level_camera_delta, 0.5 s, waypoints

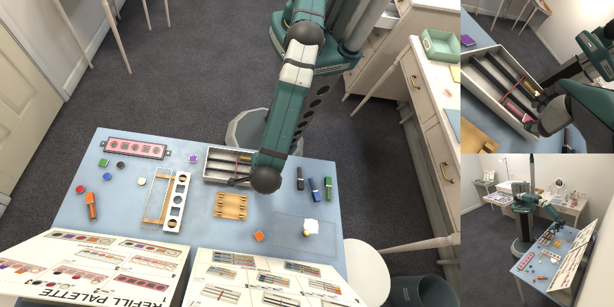R 150 745 321, 9 99 -6, 14 5 99, 29, tips 15 25 125, 22 68 126, 4 69 126. Base. Camera 1599, 8 88 47, 100 -9 0

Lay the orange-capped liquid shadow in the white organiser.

R391477667448476493505t500498500i499503500m500502500 B500500500
